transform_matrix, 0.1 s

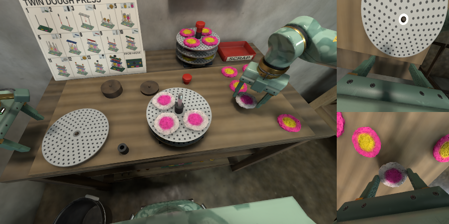R 474 -329 61, 0 0 -100, -70 -71 0, 74. L 423 379 69, 0 0 -100, -100 -1 0, 93. Base. Head -7 56. Camera 205 -9 430, 55 -7 -83, -12 -99 0
right matrix: 0.714 -0.700 -0.003 0.474 -0.700 -0.714 0.001 -0.329 -0.003 0.001 -1.000 0.061; gripper: 0.074
left matrix: 0.010 -1.000 0.002 0.423 -1.000 -0.010 -0.002 0.379 0.002 -0.002 -1.000 0.069; gripper: 0.093
base: 0.000 0.000 0.000
head: -0.121 0.981

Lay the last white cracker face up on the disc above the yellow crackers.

right matrix: 0.714 -0.700 -0.005 0.475 -0.700 -0.714 0.001 -0.276 -0.005 0.003 -1.000 0.085; gripper: 0.072
left matrix: 0.012 -1.000 0.003 0.423 -1.000 -0.012 -0.001 0.379 0.001 -0.003 -1.000 0.069
